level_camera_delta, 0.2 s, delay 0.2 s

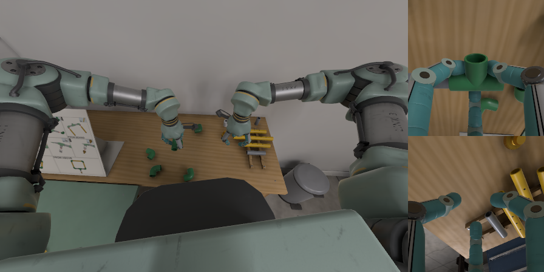R 134 491 348, 2 100 4, 92 -4 40, 43, tips 0 -30 147, 26 14 146, -26 15 146. L -126 524 355, 0 100 2, 51 2 -86, 30, tips 0 22 145, 18 -11 146, -22 -15 146. Base. Head -7 53. Camera 598, 0 80 60, 100 0 0

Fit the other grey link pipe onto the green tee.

R536504492507459498501t500500500i500500500m500500500 L499500502491459500485t501473485i461517469m544523461 B500500500 E500500
